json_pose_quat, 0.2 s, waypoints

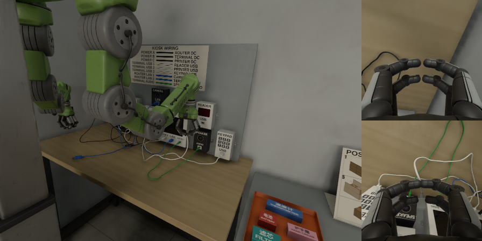R 505 -216 1020, 4 2 -100, -32 95 0, 0, tips 18 -7 130, 18 4 129, -18 14 130, -18 -14 130. L 360 560 922, 4 1 -100, -17 99 0, 3, tips 19 10 131, 18 -10 130, -18 -10 130, -18 9 131. Base. Camera -247 -581 1336, 85 46 -28, 49 -87 6
{"right": {"position": [0.505, -0.216, 1.020], "rotation": [0.022, -0.163, 0.986, 0.004], "gripper": 0.000, "thumb": [0.018, -0.007, 0.130], "index": [0.018, 0.004, 0.129], "middle": [-0.018, 0.014, 0.130], "ring": [-0.018, -0.014, 0.130]}, "left": {"position": [0.360, 0.560, 0.922], "rotation": [0.023, -0.086, 0.996, 0.001], "gripper": 0.003, "thumb": [0.019, 0.010, 0.131], "index": [0.018, -0.010, 0.130], "middle": [-0.018, -0.010, 0.130], "ring": [-0.018, 0.009, 0.131]}, "base": [0.000, 0.000, 0.000]}

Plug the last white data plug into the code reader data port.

{"right": {"position": [0.537, -0.236, 1.042], "rotation": [0.022, -0.016, 1.000, 0.000], "thumb": [0.018, 0.012, 0.114], "index": [0.018, -0.023, 0.105], "middle": [-0.018, -0.016, 0.106], "ring": [-0.018, 0.016, 0.107]}, "left": {"index": [0.018, -0.009, 0.131], "middle": [-0.018, -0.009, 0.131], "ring": [-0.018, 0.010, 0.131]}}
